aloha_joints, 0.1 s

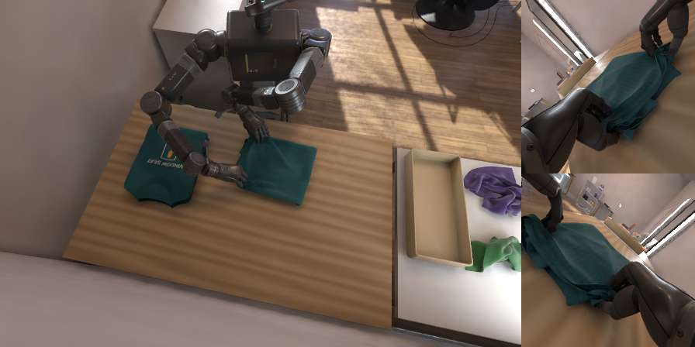R joints 78 43 -78 82 125 -56 -67, 527 -101 23, 1 31 -95, 3 95 31, 11, tips 16 29 125, 21 53 126, 4 56 126, -12 55 122, -28 55 109. L joints 107 -20 -114 108 81 -115 170, 334 -36 23, 22 21 -95, -69 -66 -31, 23, tips 15 -20 124, 21 -60 126, 4 -56 126, -12 -58 122, -28 -90 109. Torso joints 208. Base. Camera 968 -4 1070, -40 -1 -92, 0 100 -1
[1.864, -0.346, -1.995, 1.877, 1.413, -2.009, 2.960, 0.24, 0.015, -0.020, 0.124, 0.021, -0.060, 0.126, 0.004, -0.056, 0.126, -0.012, -0.058, 0.122, -0.028, -0.090, 0.109, 1.359, 0.746, -1.364, 1.438, 2.180, -0.969, -1.167, 0.11, 0.016, 0.029, 0.125, 0.021, 0.053, 0.126, 0.004, 0.056, 0.126, -0.012, 0.055, 0.122, -0.028, 0.055, 0.109, 0.208, 0.000, 0.000, 0.000]

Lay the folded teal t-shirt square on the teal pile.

[1.865, -0.343, -2.005, 1.877, 1.409, -2.009, 2.957, 0.14, 0.015, -0.025, 0.124, 0.021, -0.054, 0.126, 0.004, -0.050, 0.125, -0.012, -0.052, 0.122, -0.027, -0.091, 0.109, 1.360, 0.745, -1.365, 1.439, 2.178, -0.967, -1.164, 0.00, 0.015, 0.035, 0.124, 0.021, 0.047, 0.125, 0.004, 0.049, 0.125, -0.012, 0.050, 0.122, -0.028, 0.050, 0.109, 0.207, 0.000, 0.000, 0.000]
